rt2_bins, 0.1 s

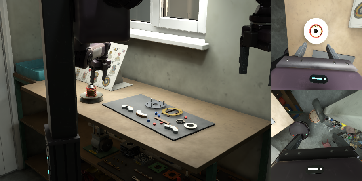R 344 -494 1227, 0 0 -100, 0 -100 0, 110. L 165 587 929, -12 20 -97, 91 41 -3, 70. Base. Camera -236 -1201 1466, 31 90 -31, 94 -33 0

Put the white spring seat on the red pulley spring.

0 128 127 128 128 128 128 0 138 111 127 123 129 109 77 128 128 128
